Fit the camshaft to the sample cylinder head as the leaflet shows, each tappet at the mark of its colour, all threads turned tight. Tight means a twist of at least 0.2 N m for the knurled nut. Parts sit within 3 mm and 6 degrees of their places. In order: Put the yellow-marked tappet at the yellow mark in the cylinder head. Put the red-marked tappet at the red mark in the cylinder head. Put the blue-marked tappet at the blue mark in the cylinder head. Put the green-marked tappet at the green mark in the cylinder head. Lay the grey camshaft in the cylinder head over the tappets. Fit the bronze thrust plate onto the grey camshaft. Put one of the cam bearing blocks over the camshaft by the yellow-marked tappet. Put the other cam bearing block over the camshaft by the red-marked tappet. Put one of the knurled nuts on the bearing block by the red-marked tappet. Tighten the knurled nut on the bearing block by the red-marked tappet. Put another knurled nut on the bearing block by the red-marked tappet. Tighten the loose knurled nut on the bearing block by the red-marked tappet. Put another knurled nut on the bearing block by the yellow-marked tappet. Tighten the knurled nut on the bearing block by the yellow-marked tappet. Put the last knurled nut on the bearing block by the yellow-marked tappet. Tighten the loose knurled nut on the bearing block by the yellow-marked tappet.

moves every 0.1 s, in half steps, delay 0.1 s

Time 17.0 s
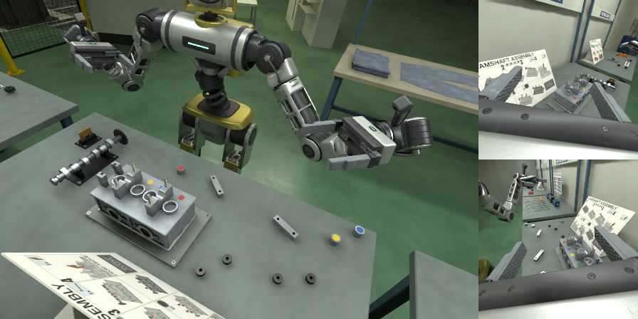C543 R417582425572510432434479428110e394631507 L543574344402507481481510598110e572619402

hold
hold
hold
hold
R500504500 L500504500
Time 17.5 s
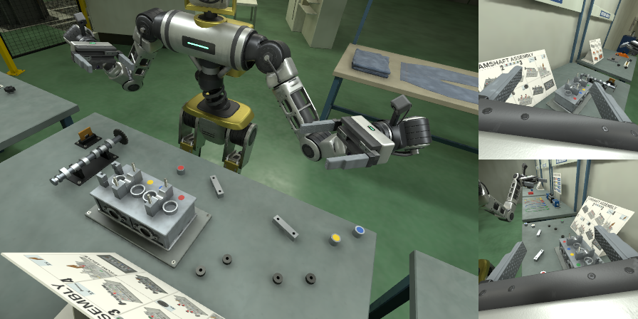C543 R417582426572510431434479428110e394631507 L542574344402507481482510598110e572619402

R500516500e500516500 L500516500e500516500
R500532500e498534500 L500532500e500534500
R500544500e500542500 L500544500e500544500
R500546500e504544501 L500546500e500544502
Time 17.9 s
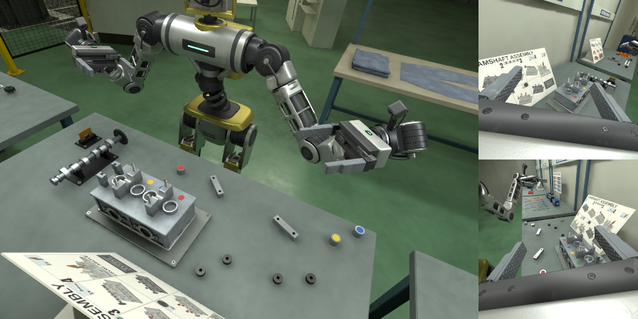C543 R417586426572510431434479428110e395635507 L542578344402507481482510598110e572623402

R500544500e502542500 L500544500e500542502
R500534500e492536498 L500532500e501536496
R500516500e492520498 L500516500e501520496
Re497506497
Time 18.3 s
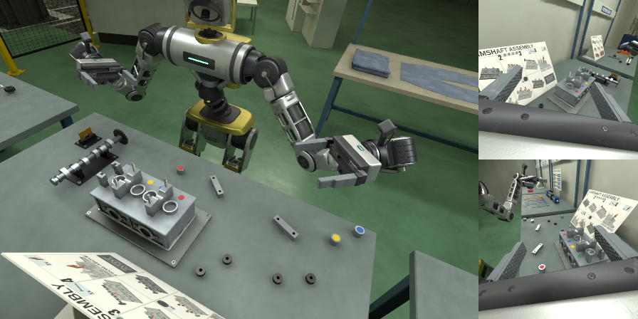C543 R417595425572510431434479428110e395644508 L542587344402507481482510598110e572632402

hold
hold
hold
L499502498
L497502495500498498500
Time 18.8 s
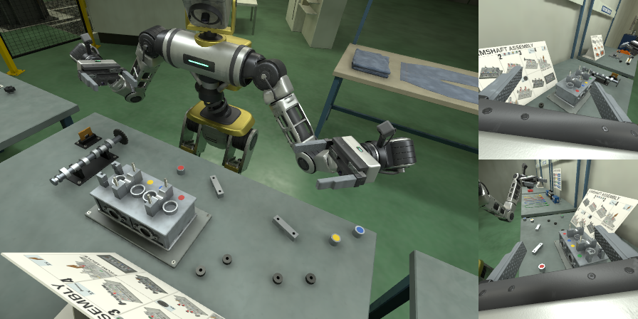C543 R417595425572510431434479428110e394645507 L542588344402507481482510598110e572633402

L494500488501494494500
L492500482501492488500
L491502475499490485500
L488504471500486484500
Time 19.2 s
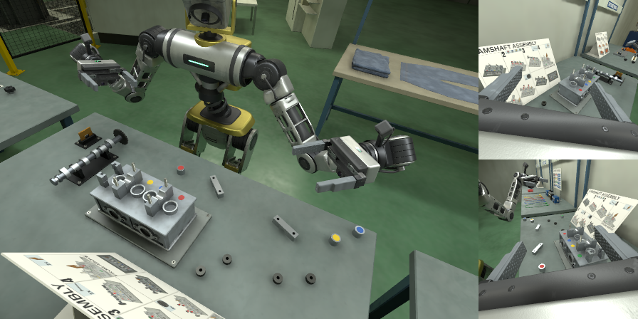C543 R417595426572510431434479428110e394645507 L541588342403512478479511597110e573632401

L488504464499482479500
L487506458498480475500
L490506455494478472500
L493504451491476469500
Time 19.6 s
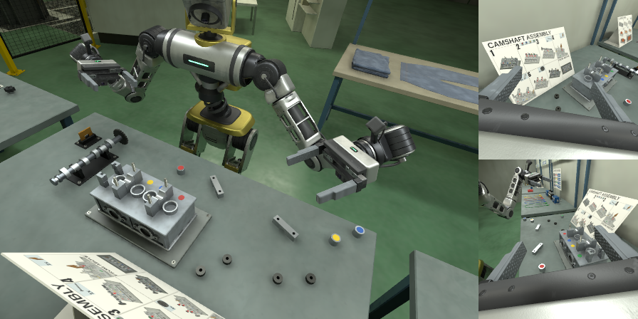C543 R417595426572510431434479428110e394645507 L538589334410526466469515594110e576628400

L498500446487472466500
L503496443484470463500e517468488
L507492444479470460500e515466487
L511486443473468457500e520460492
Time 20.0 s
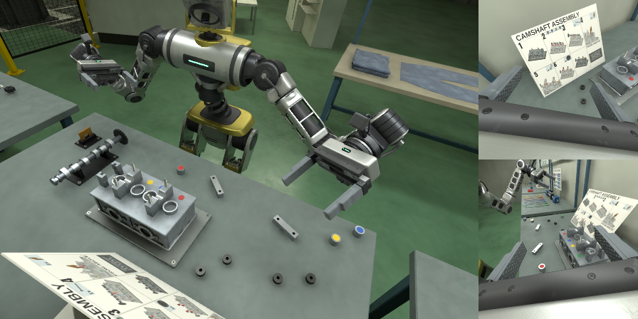C543 R417596426572510431434479428110e394645507 L538589322428543446457533584110e580621398

L515474444467468455500
L516464450462472452500
L515454454458474451500
L511442462453478448500e525448500
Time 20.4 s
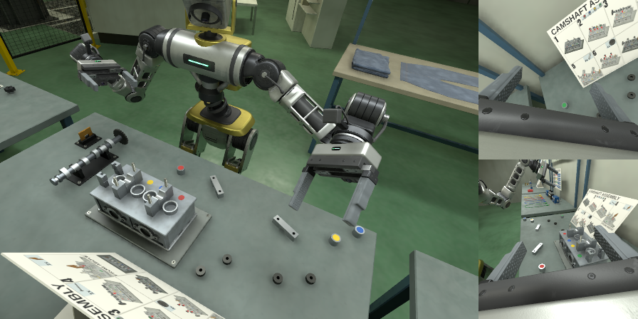C543 R417595426572510431434479428110e394645507 L540584310460547421458566562110e585611396

L505434470447484444500e527444506
L499430477445490438500e525446508
L494430482444496425500e519446507
L484434490443500417500e522444513
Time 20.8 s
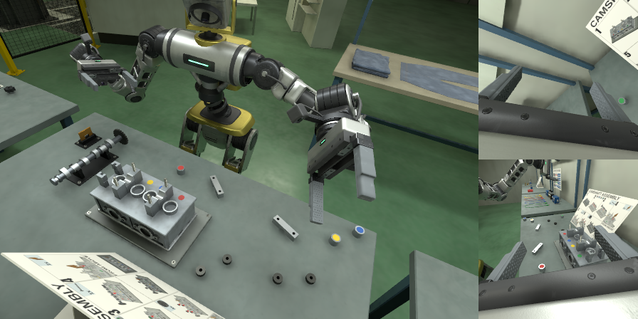C543 R417595426572510431434479428110e394645507 L542570303488524404488596525110e590599397

L473440500447504412500e519442515
L461452509450508406500e520442519
L447464516451514402500e516444520
L429484520452522398500e514452520
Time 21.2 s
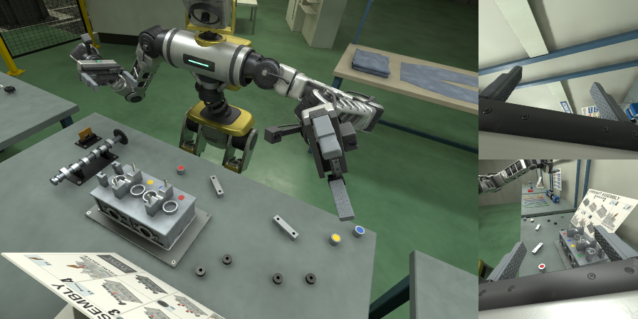C543 R417596425572510431434479428110e394645507 L536557302489490401553583485110e595587400

L422508525454528397500e512460519
L425536530459530396500e511466521
L437564532463532395500e510472521
L455594535469532394500e509474523
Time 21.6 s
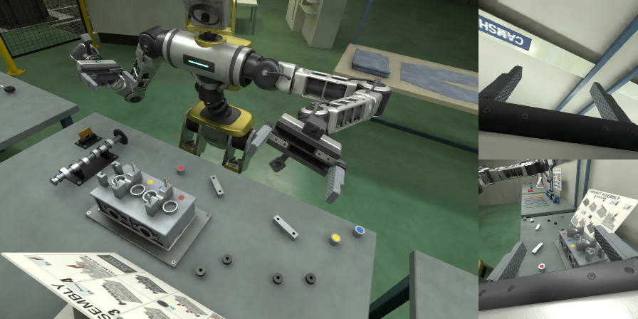C543 R417595425572510431434479428110e394645507 L520559308456478413587511453110e597577405

L477618538475532396500
L499632541481534399500
L522638544486534402500
L544636547489532405500e508478529
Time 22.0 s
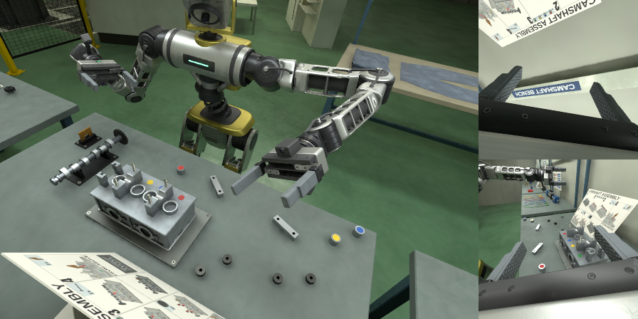C543 R417596426572510431434479428110e394645507 L514584316429510430551439439110e599572410

L562626550492532410500e508480529
L577612547495530415500e506484526
L590602544500526420500e506486526
L601590544504522423500e503484523
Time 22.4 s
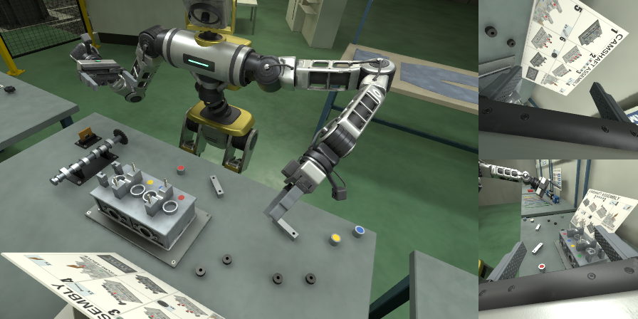C543 R417595426572510431434479428110e394645507 L527612327437555445485422440110e601568417

L609576542507520428500e504486526
L612562541509518434500e503492521
L608550538512514441500e504494519
L603538534510512447500e504494519
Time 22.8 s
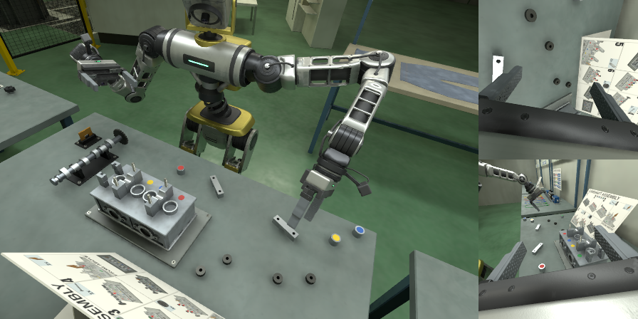C543 R417595426572510431434479428110e394645507 L550629337468584456437446443110e602565422

L597528533511510453500e504496519
L587518533512506458500e503498515
L576512528511504463500e501496513
L562508523509504471500e502498511
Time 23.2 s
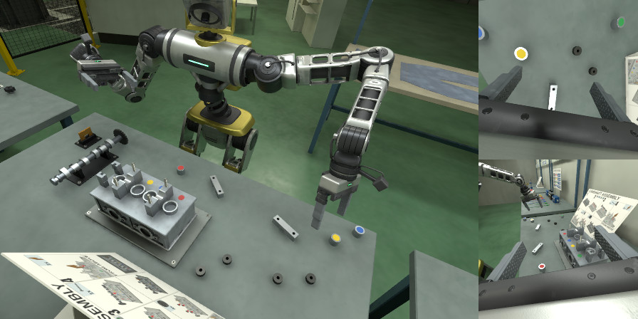C543 R417595426572510431434479428110e394645507 L572636344499594465419479446110e602564427

L551504520507502477500e502498511
L538500515506502483500e501498506
L524500510503502488500e501498506
L511500505501500494500
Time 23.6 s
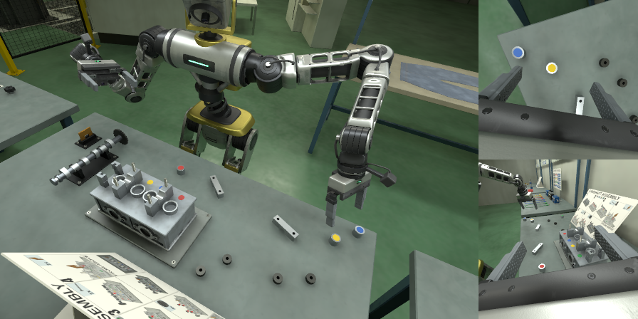C543 R417595426572510431434479428110e394645507 L584637349515594470415497447110e602563429

hold
L500500500
hold
hold
R490520471511502507500 L500522498500500500460
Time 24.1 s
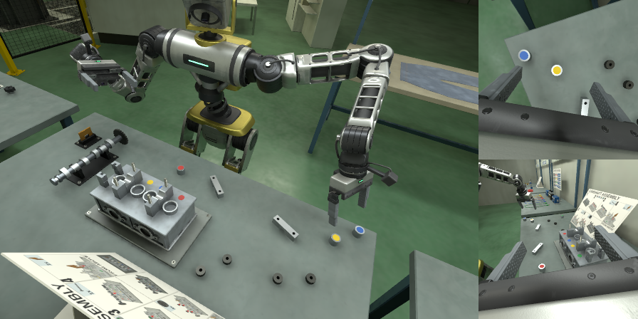C543 R417595426572510431434479428110e394645507 L586637350518594471415500447110e602563429

R485542441523504516483 L501544496500500498460
R495562423537506525500 L499556494500500498460
R510580422548506534483 L501560494500500500476
R527588438554508539500e436452421 L503560495
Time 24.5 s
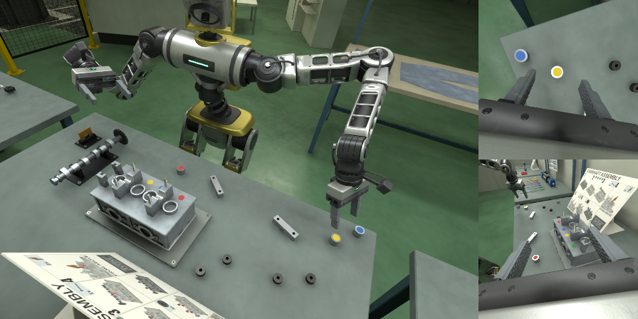C543 R415604415568529433435484426093e384638503 L586645349519594471415501447068e602565426

R541588458556510542485e471480386 L501558494
R557584476557508546500e488482368 L501554494
R563580492558508549489e503474357 L501548494
R567574503556508548500 L503536497
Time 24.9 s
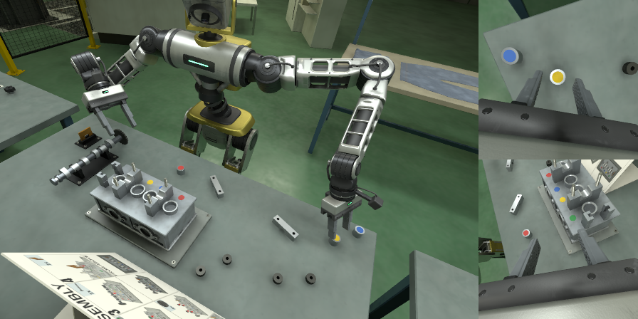C543 R425623405549573452434495425061e375631480 L586658348518594471415500447050e602569420

R573570513553504545500e533468366 L502526499500500500460
R580566517534502531500e522464407 L502514499500500500460
R589568517e508468448 L500504500500500500470
R590572519502500500500e513488470
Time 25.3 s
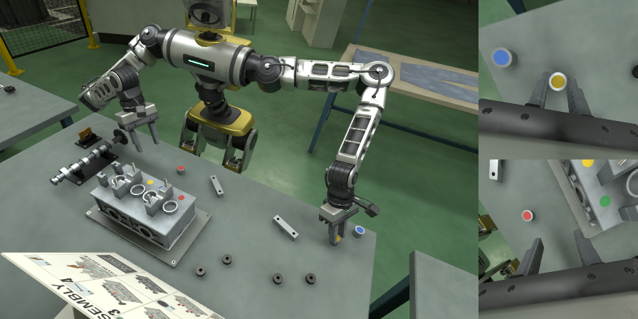C543 R441639406519596481432499427050e381624453 L587664347518594471415500447029e602571417

R586572520e533520481
R568570516e536536494
R545564511
R523540505
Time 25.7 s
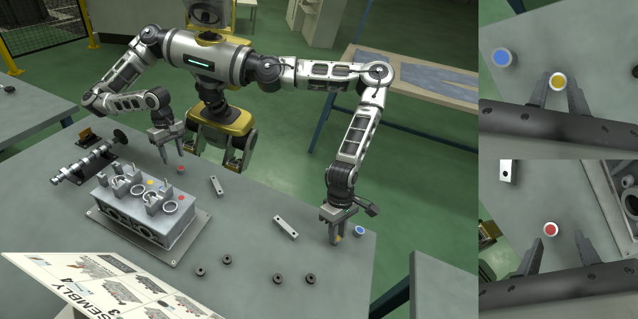C543 R458655410518597482432499427050e386626448 L587664347518594471415500447029e602571417

R510514502
hold
R500500500
hold
hold
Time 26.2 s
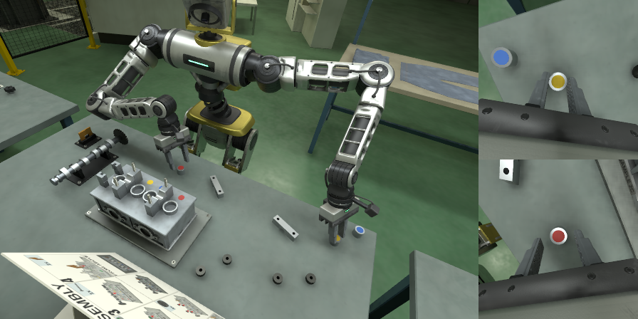C543 R461660411519597482432500427050e388629449 L587664347518594471415500447029e602571417

L494476501500504500500
L483444502500510500500
L454424504500520500500
L421424506502530500500
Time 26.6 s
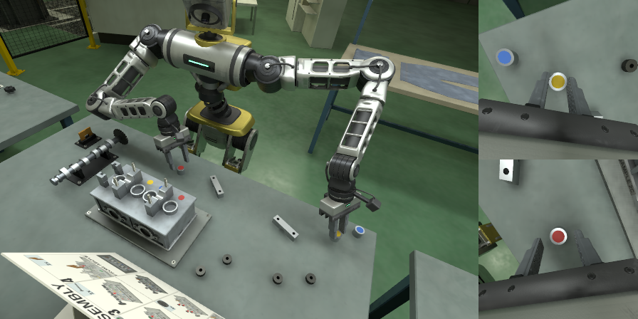C543 R461660411519597482432500427050e388629449 L584656347517594470412500452029e602569420

L402432508502540500500
L393438510500546500500
L387446510500550500500e500520484
L383450509502556500500
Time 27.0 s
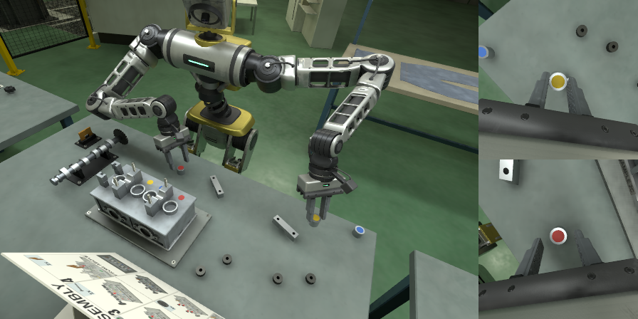C543 R461660411519597482432500427050e388629449 L562641349507594466402501482029e602567421

L382454511502560500500
L382458513500560502500
L380460513500562502500
L377462514502566500500
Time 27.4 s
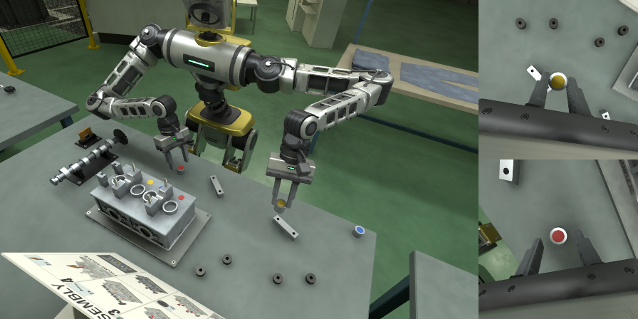C543 R461660411519597482432500427050e388628449 L535630352491594467404501527029e600575413

L377464514502566500500
L379466515500566502500
L379470517500566502500e424550412
L379472517500566500500e408538413
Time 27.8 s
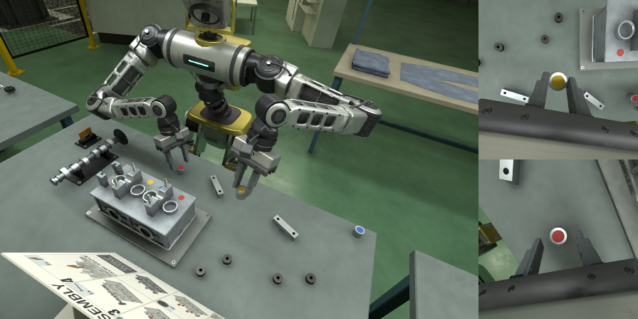C543 R461660411519597482432500427050e388628449 L508622355476594476430500571029e590588394

L377472516502564500500
L377474518501562502500
L379478519500560502500
L379482519500556502500
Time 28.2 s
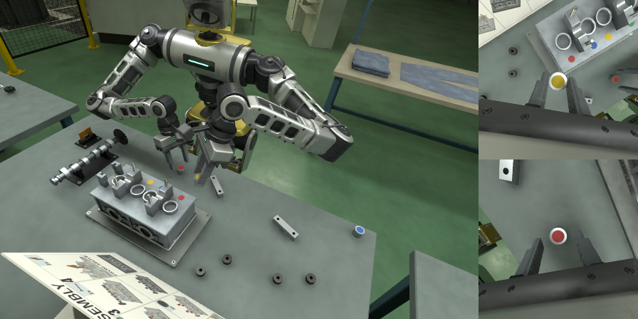C543 R461660411519597482432500427050e388628449 L481616359468594491472500596029e567595375

L379486517500552502500
L379492517500548500500
L381504517500544502500
L388522515500538502500
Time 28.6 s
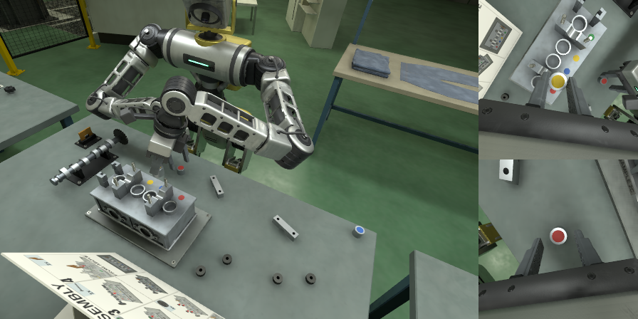C543 R461660411519597482432500427050e388628449 L454614362467594504512499599029e540595366

L424558509500526502500
L464586506500514502500
L489584502
L499562498
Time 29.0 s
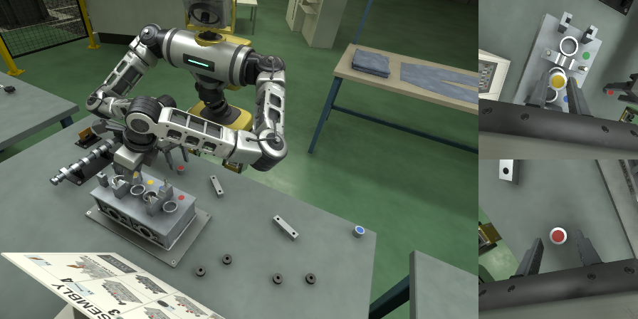C543 R461660411519597482432500427050e388628449 L440628365468594510529499596029e525599367

L502532499
L502510499
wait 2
L500502502
L501502502
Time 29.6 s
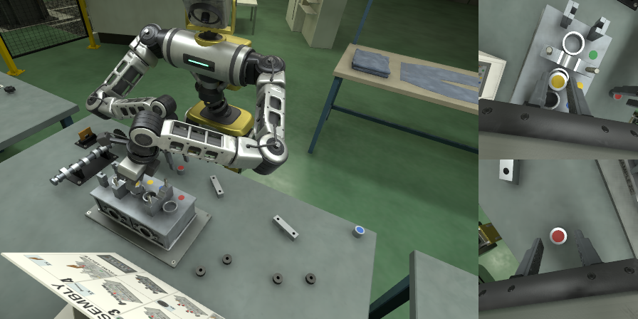C543 R461660411519597482432500427050e388628449 L440634364468594510529500596029e527603368

L501504502
L502508500
L500510500
L500510500
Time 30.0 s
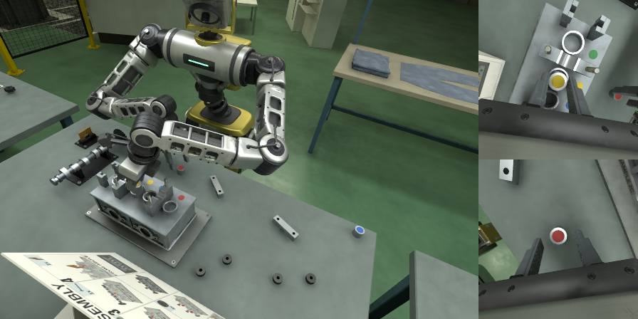C543 R461660411519597482432500427050e388628449 L440635365467594510529500596029e527604368

L500514498
L500514498
L500508498
L500508498
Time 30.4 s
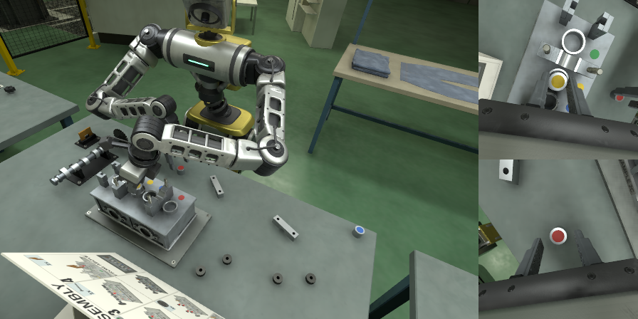C543 R461660411519597482432500427050e388628449 L440637365467594510529499596029e527605368

L500510498
L500510498
L500512498
hold
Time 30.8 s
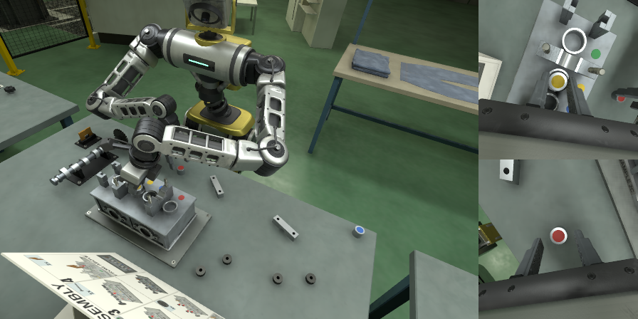C543 R461660411519597482432500427050e388628449 L440638365467594510529500596029e528605369

L500500498
hold
hold
hold
hold
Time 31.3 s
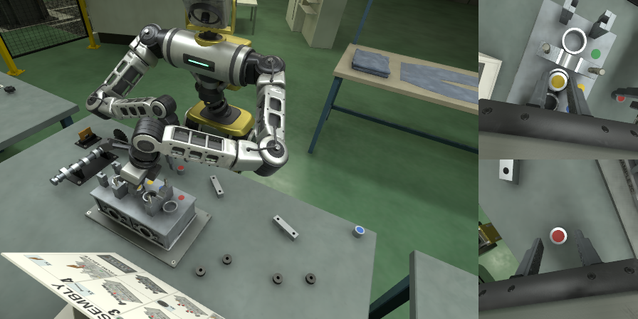C543 R461660411519597482432500427050e388628449 L440638365467594510529499596029e527605369

hold
L500502498498500500510
hold
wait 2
R500504500 L502484500
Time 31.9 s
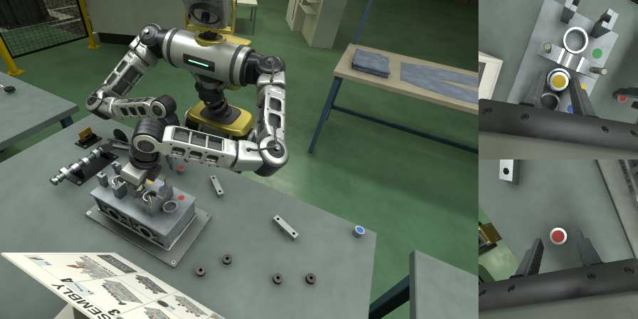C543 R461660411519597482432500427050e388628449 L440638365468594510529500596039e528605369

R503516497 L509452498
R505522497 L520424494500496500500
R504518499 L536412494500490500500
R502512499500500500460 L561422494500480500500
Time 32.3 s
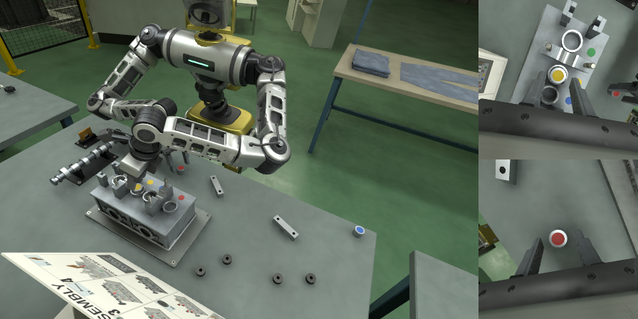C543 R462663410519597482432500427050e388629450 L442629364467594509528500596039e528601367

R500506498500500500460 L590450492500470500500
R500502500500500500460 L611478491502462500500
R500500500500500500490 L619494493502458500500
R500500500500500500490 L619504493500452498504
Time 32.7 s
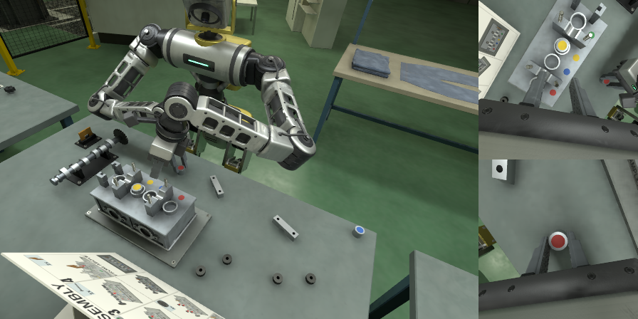C543 R462664410519597482432500427028e389630450 L461617363466594502506500600039e545597368

R500500500500500500490 L619510491500448498500
L619514491502446500504
L619516491502442500500
L619518491500440498500
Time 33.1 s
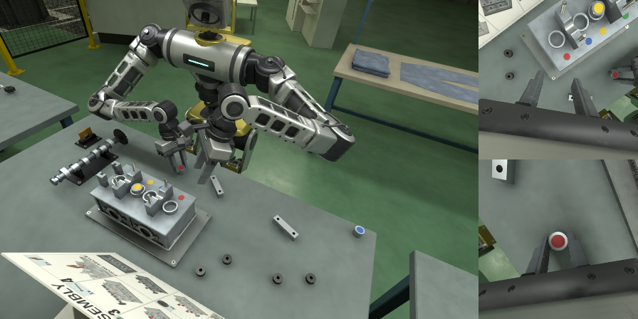C543 R462664410519597482432500427028e389630450 L488618361467594489468500595044e572595378

L619520491500438498500
L619520491500436500503
L621522493500436500500
L621526493500434498500
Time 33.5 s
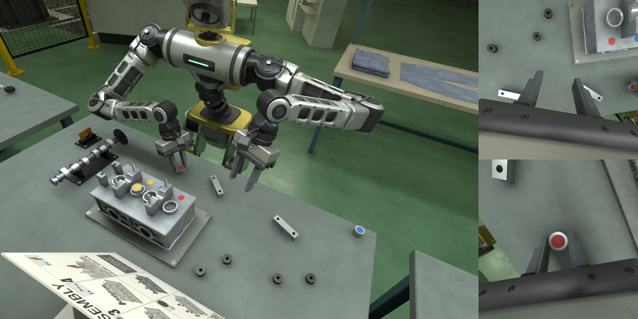C543 R462664410519597482432500427028e388630450 L514623359476594475427500569047e594584399

L621528493500434498500
L621528493500436500503e522444589
L621528493500436500500
L621530493500436498500
